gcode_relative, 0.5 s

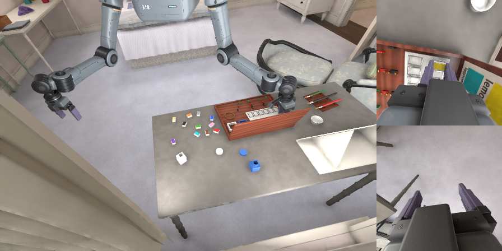R 519 -439 167, 0 0 -100, 0 -100 0, 94. L 219 664 47, -9 20 -98, 91 42 0, 29. Base. Camera 992 375 789, -62 -22 -75, -23 97 -9

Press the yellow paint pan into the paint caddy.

T2 G91 G1 X0.6 Y0.4 Z-6.5 A0.0 B0.0 C0.2 S18.7
